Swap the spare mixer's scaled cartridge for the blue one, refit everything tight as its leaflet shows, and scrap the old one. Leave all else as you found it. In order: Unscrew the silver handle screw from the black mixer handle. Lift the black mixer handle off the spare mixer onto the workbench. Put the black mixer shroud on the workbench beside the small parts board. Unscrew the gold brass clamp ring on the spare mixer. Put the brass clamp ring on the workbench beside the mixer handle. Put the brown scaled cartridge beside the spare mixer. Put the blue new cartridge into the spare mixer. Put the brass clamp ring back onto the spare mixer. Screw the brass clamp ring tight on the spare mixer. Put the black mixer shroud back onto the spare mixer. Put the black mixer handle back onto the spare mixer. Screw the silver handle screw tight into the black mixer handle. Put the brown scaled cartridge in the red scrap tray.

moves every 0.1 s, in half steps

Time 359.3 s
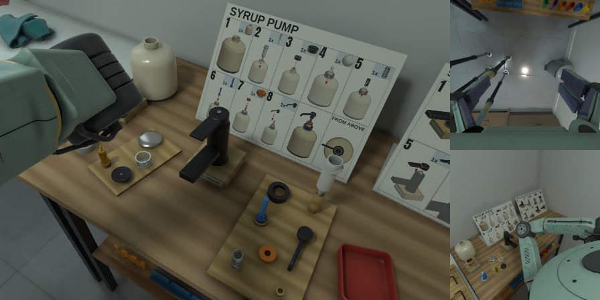C547 R459576240509600503589494455120e468552320

R500500500500500500460
R504500516500496498460e487494519
R511502538500490498460e465484547
R519504565501482496460e453492569
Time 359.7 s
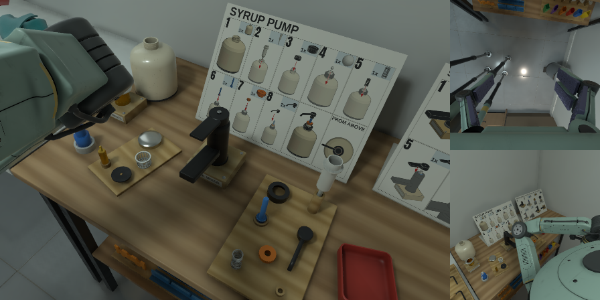C547 R460577246510599504591493460106e464550325

R527506587501474494460e433494586
R532506599502470492460e421498591
R533504605502468490467e408494586
R534504608502466490500e405498579
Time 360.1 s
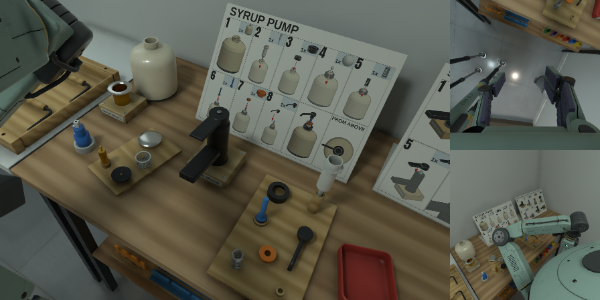C547 R467578268514599508598487482069e447550345

R533506605502468490500e403496566
R534506608502468490500e402502560
R534504608502468490500e413510548
R534504608502468490500e408502538
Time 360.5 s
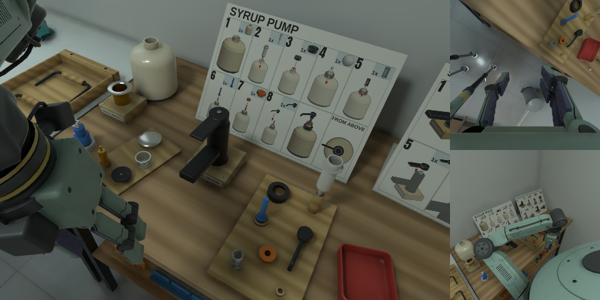C547 R475579292519597512598480507060e427551358

R534506608501470488500e413506531
R534506608501470488500e432520530
R534506608501468488500e440520524
R536506608499468487500e431500513
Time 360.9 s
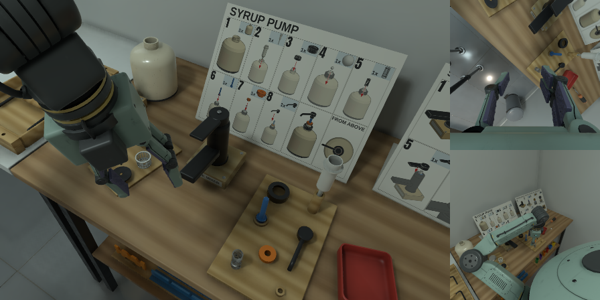C547 R482581316523596517592473529060e410554365

R535504606500470485500e438500509
R534504608500468485500e454514511
R536506608500468485500e468522510
R536506608498470485500e475522510
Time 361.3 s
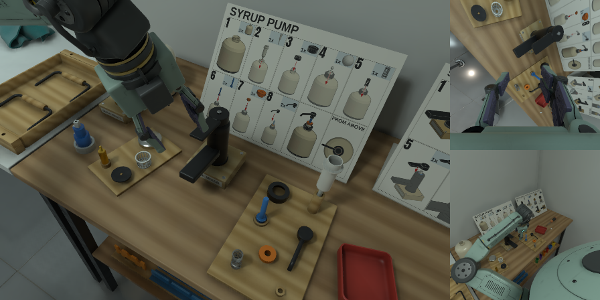C547 R490582340528593522579465550060e399557367

R535506606498470485500e481522510
R535506604498470485500e488520507
R534506600498472485500e494518507
R530504586499476487500e499516506
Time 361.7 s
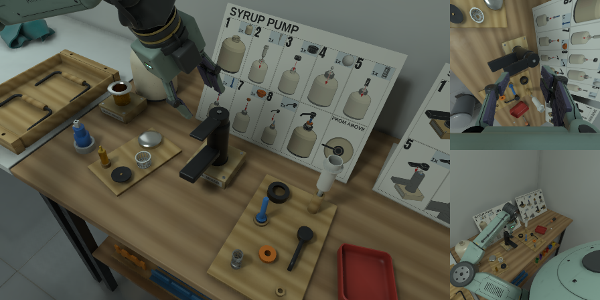C547 R497583363532591526562459567060e396561369

R521504561499484489500e501512504
R514502535500490494500
R507500512
hold
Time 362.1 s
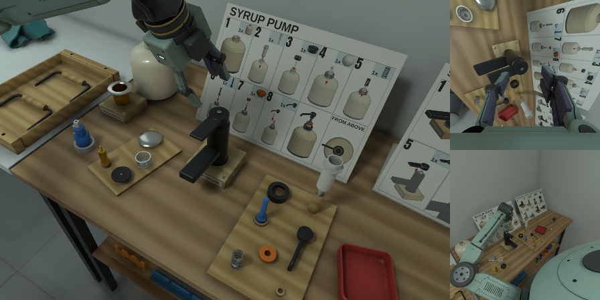C547 R499584369534590527556458571060e396563369

hold
hold
hold
R502500499502504500460
R504502501504518507460
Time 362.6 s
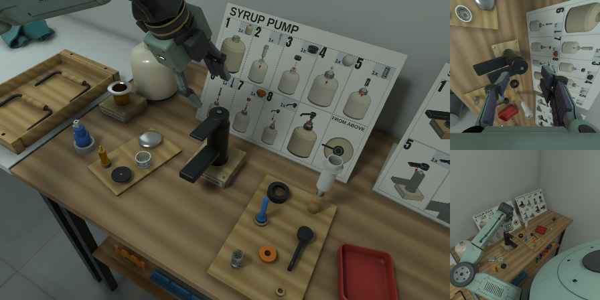C547 R499584369534590528557457570059e397563369

R506506501506534516460
R508510502508554527465
R510512502510572534500e534498496
R510512502510580534500e536498495
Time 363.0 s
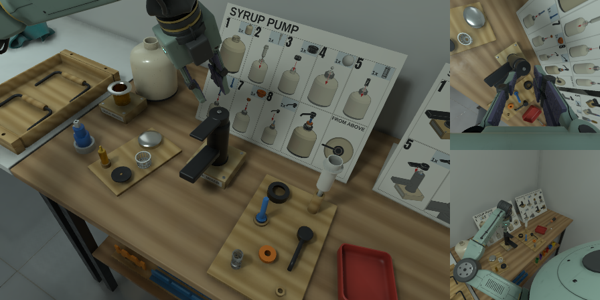C547 R501585370526594521586467538028e402563369

R510512502509584531500e538500495
R510512502505588530500e542504496
R512514503503588530500e543498493
R512516503499588527500e534486488
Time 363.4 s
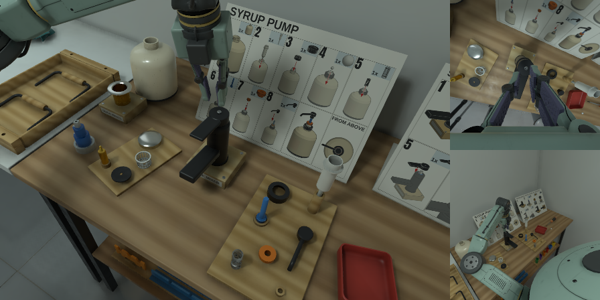C547 R503588370514598511596489475018e411563368

R510512502498588524500e534490488
R510512502495588519500e537502491
R510518502492578516500e534490488
R506528501495552511500e516494494
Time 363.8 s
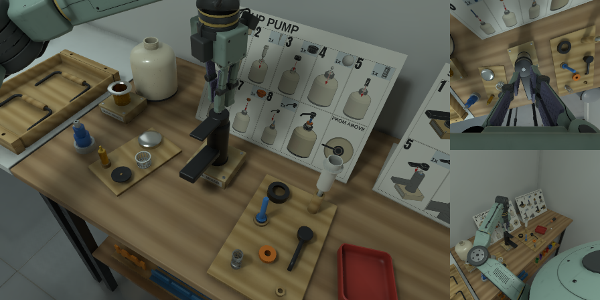C547 R505592371502600501563499423018e419561365

R502532500499528504500e503510503
R500524502e499514506
R500508502e500502502
R500500498500500500500
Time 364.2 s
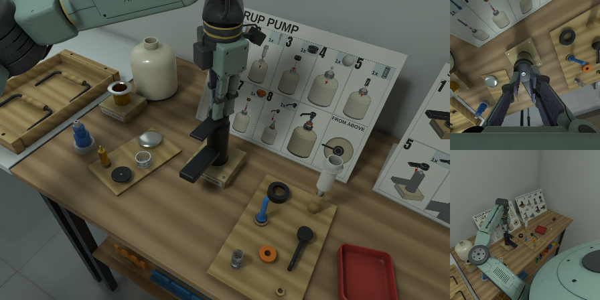C547 R506596371500600500553500415018e419562366

R500500498
hold
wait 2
R500500502
R498502501500504500500
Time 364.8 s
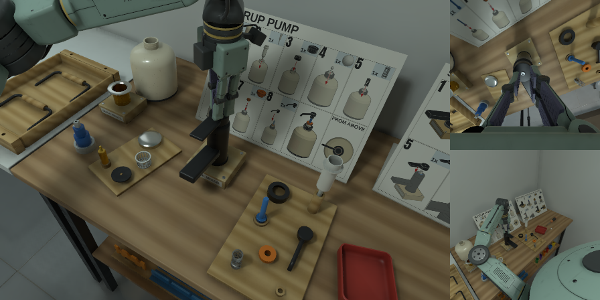C547 R506596371500600500553500415018e420562366

R494504500500506500500
R494506500500506500500
R496506501
R498506501
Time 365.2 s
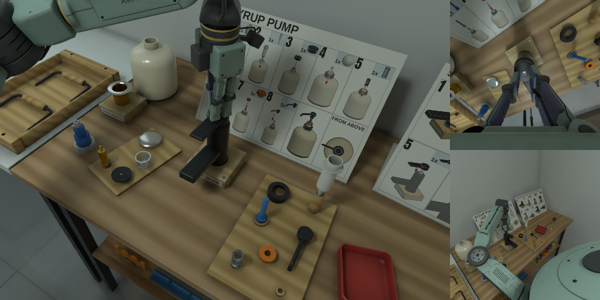C547 R504598371500600500550500413018e418563366

R500506502
R500508500
R500500500
hold
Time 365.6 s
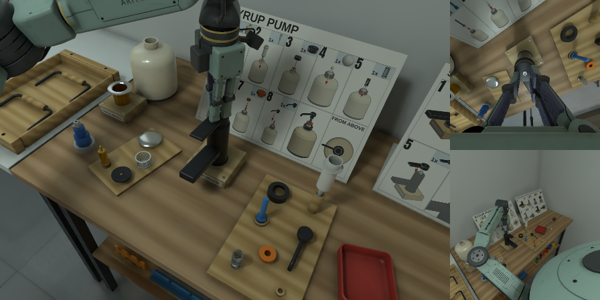C547 R504598371500600500550500413018e418564367

hold
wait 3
R500500500500500500482
R500500498500492500500
R503500497498452500500
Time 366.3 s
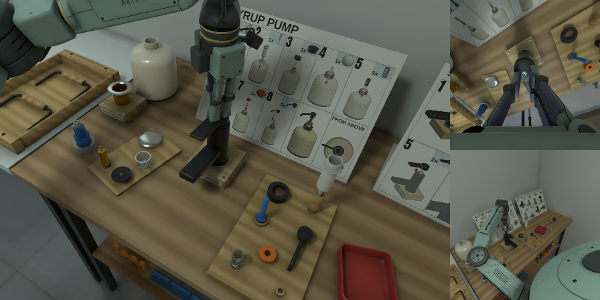C547 R504598371500600500556500417012e418564367

R505500497498410500500e501488496
R505500495500388500500
R505500495500388500500e501482494
R507498498500384500500
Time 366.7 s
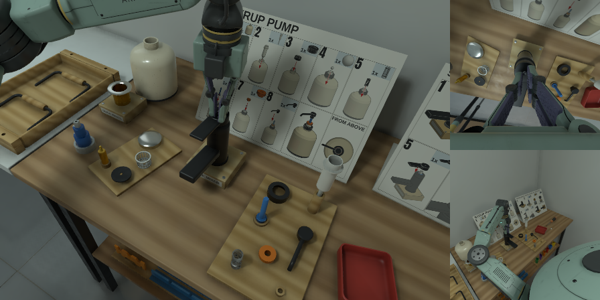C547 R506598371500600500599500485008e418561366

R506498500500386500500e502480492
R506498500500384500500
R506498501500386500500e502478490
R505498503500384500500
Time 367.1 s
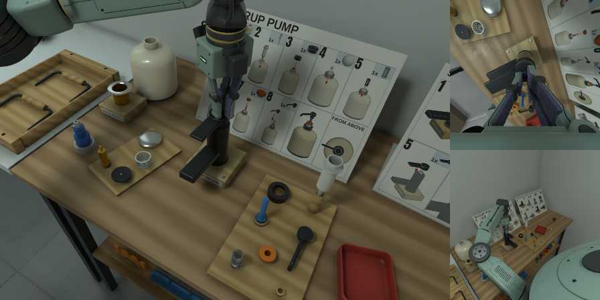C547 R507598371500600500575500566008e419557364

R505498503500384500500e501478490
R503498505500388500500
R503498505500388500500
R501498504500386500500
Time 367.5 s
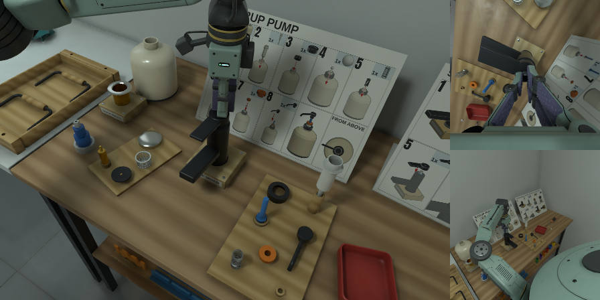C547 R507598372500600500498500600008e419553362

R499498504500386500500
R497498503500386500500e498498500
R497498503500386500500e497506503
R495498503500386500500
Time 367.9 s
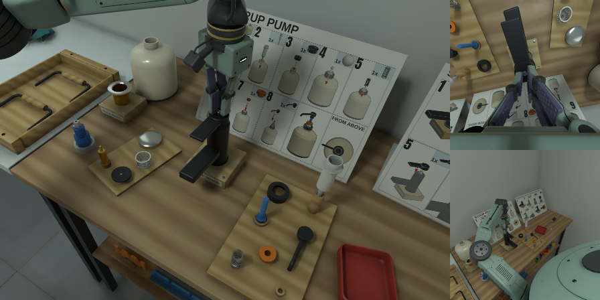C547 R507598373500600500422500562008e419553362

R496498501500386500500e495502503
R494498500500388500500
R494498499500384500500
R495498497500386500500e496502501
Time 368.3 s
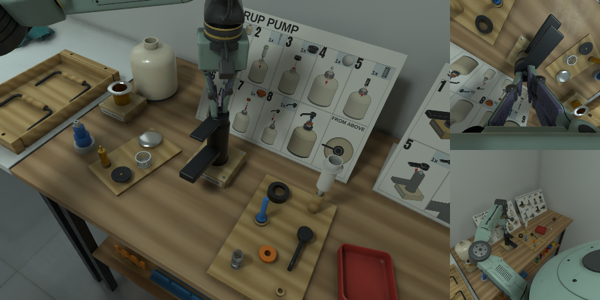C547 R506598374500600501402500480008e417552362

R495498497500386500500
R495498495498386500500
R497498495500396500500e497504503
R499498496500434500500
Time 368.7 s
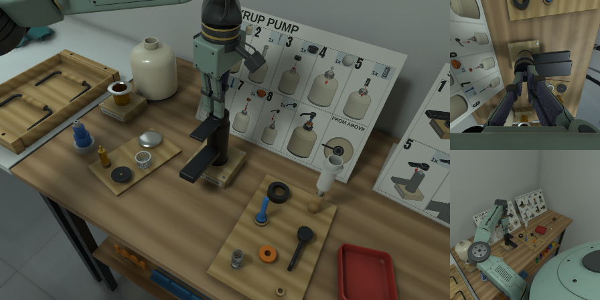C547 R504598373499600501446500416008e416552363

hold
hold
hold
R500498498498500500514
R500498498498500500508
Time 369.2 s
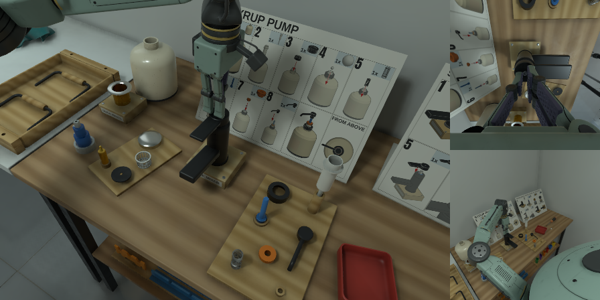C547 R504598373499600500450500414008e416553363

hold
hold
R501500502500526500500
R503500505500572498500
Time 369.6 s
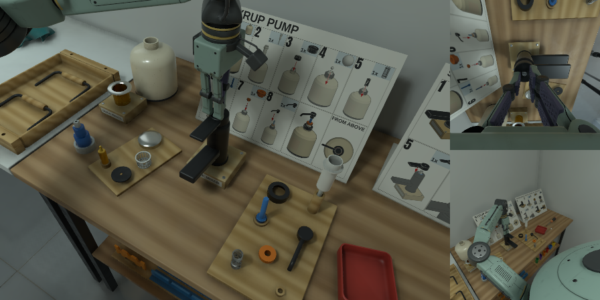C547 R505598373499600500443499418016e417553363

R505502505500606498500e506522508
R505502505500614500500
R506500501500612500500e511520505
R506500500500614500500
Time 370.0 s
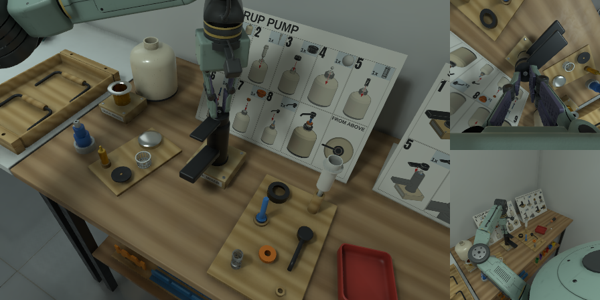C547 R506598374500600500401500487016e418558365

R504500499502612500500e510514502
R507502498502616500500
R505500495500616500500e510514502
R505500495500614500500
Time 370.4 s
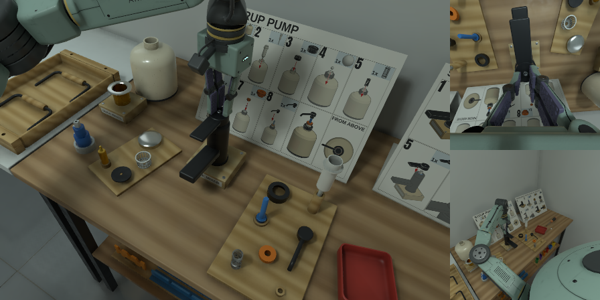C547 R507598373500600500426500568016e421562365

R503500497500614500500e506510501
R501502494500614500500
R501500494500614500500e500496498
R500500494500616500500e497486497
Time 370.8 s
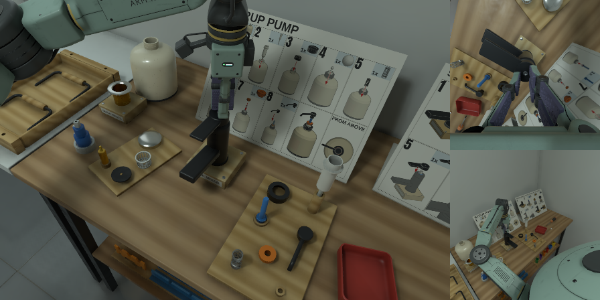C547 R508598372500600500504500600016e421564366

R498500493502614500500
R498500493500616500500e497510503
R497502495500614500500e494496500
R495500497500616500500e490486498
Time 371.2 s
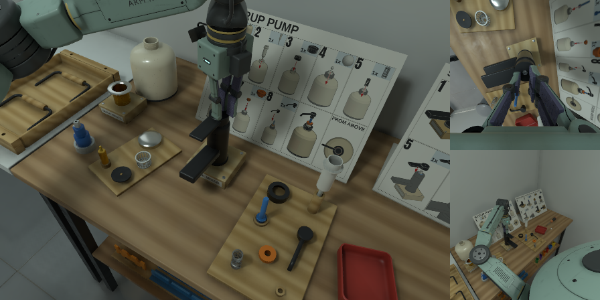C547 R507598371500600500579500561016e421563366

R494500499500614500500
R494500500500616500500e497510505
R494500500500614500500e493498502
R494500500500612500500e490490499
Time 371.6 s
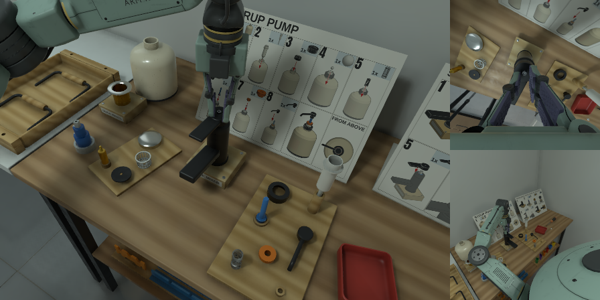C547 R506598371500600500598500479016e419563366

R493500502500616500500e494498500
R495500505500614500500
R497502503500588500500e501512504
R500502502500544500500
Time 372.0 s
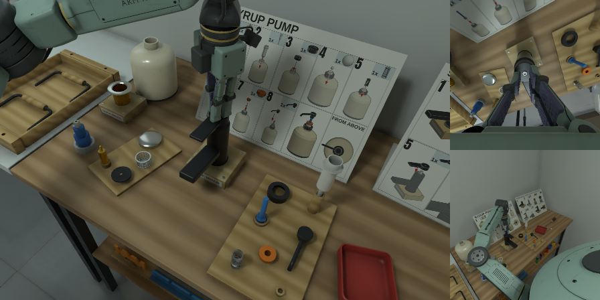C547 R504598371500600500553500415016e418564367

hold
hold
R500500500500498500492
R500500500500500500492
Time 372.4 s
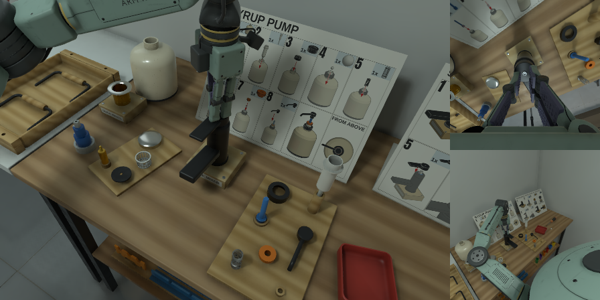C547 R504598371500600500549500413016e418564367

R500502500500500500492
hold
hold
hold
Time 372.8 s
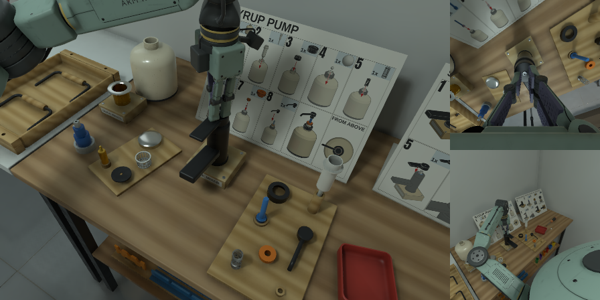C547 R504598371500600500549500413010e418564367

R502500500500500500490
hold
hold
hold
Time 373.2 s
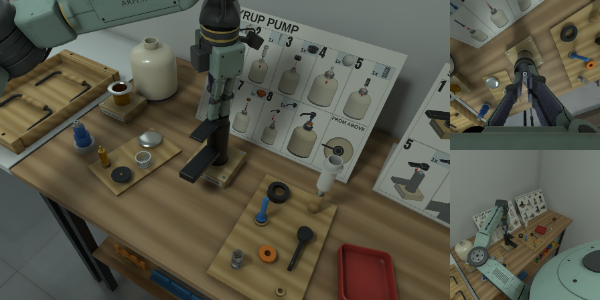C547 R504598371500600500549500413008e418564367

R502500499500492500500
R503500497500452500500
R505500495500408500500e497488495
R507500496500390500500
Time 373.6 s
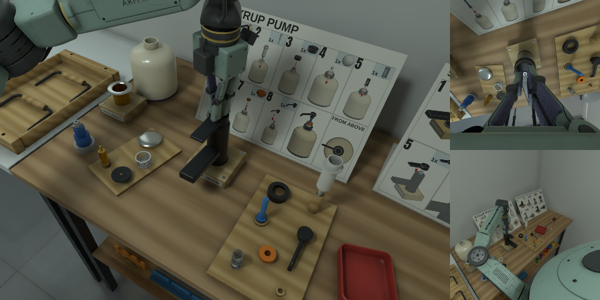C547 R505598371500600500577500437007e419563366

R507500498500388500500e500482494
R507500498500386498500
R508500500500386498500e500480494
R508500502500384500500e502478490
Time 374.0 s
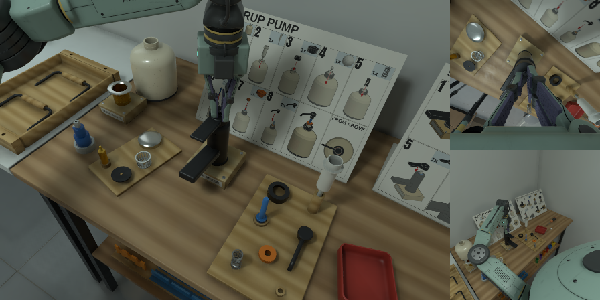C547 R506598371500600500598500518007e419559365

R508500502500386500500e502480490
R505500503500388500500e502482492
R505500503500384500500
R505500505500384500500e500482492
